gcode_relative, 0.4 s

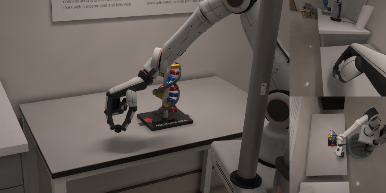R 365 485 100, -39 15 -91, 30 95 3, 8, tips 21 43 176, 23 84 178, 9 62 92, -14 59 81, -31 59 74. Camera -1015 623 794, 91 -16 -38, -16 -99 3

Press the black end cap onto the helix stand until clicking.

G91 G1 X47.5 Y-52.9 Z68.0 A0.0 B0.0 C0.0 S0.0
M100 (middle) 0.1 1.9 -2.4
M100 (ring) -0.5 2.7 -1.3
